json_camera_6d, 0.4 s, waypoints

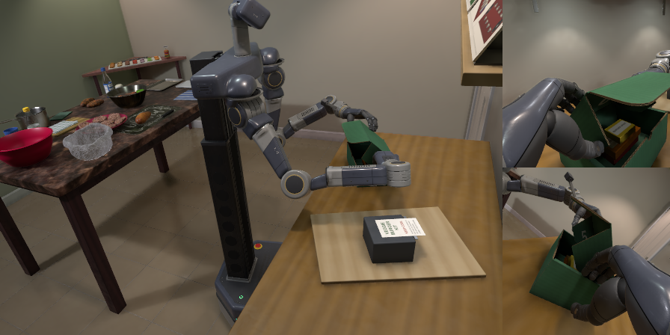R 453 16 1263, 14 47 87, 7 -88 46, 47, tips 15 16 125, 21 77 126, 3 79 126, -13 78 122, -27 80 109. L 457 -145 1442, 14 91 -39, -65 38 66, 63, tips 15 -8 125, 22 -86 125, 4 -86 125, -12 -85 121, -27 -87 109. Base. Camera 752, -11 -87 -48
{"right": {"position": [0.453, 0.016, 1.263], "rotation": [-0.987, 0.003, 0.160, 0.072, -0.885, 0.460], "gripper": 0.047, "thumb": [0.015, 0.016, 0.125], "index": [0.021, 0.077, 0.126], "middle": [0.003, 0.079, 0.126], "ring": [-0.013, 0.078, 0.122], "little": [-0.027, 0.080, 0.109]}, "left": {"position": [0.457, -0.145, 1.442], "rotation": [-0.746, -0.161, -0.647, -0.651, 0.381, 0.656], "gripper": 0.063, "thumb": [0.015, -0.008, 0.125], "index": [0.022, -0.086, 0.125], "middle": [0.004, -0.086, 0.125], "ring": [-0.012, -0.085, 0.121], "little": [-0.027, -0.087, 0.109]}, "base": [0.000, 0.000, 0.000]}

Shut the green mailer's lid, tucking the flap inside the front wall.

{"right": {"position": [0.455, 0.026, 1.272], "rotation": [-0.989, -0.022, 0.149, 0.093, -0.867, 0.489], "gripper": 0.032, "thumb": [0.015, 0.016, 0.125], "index": [0.021, 0.078, 0.126], "middle": [0.004, 0.067, 0.125], "ring": [-0.013, 0.078, 0.121], "little": [-0.028, 0.080, 0.109]}, "left": {"position": [0.456, -0.150, 1.445], "rotation": [-0.729, -0.126, -0.673, -0.670, 0.332, 0.664], "gripper": 0.046, "thumb": [0.016, -0.010, 0.124], "index": [0.020, -0.079, 0.125], "middle": [0.003, -0.083, 0.125], "ring": [-0.012, -0.085, 0.121], "little": [-0.027, -0.087, 0.109]}, "base": [0.000, 0.000, 0.001]}
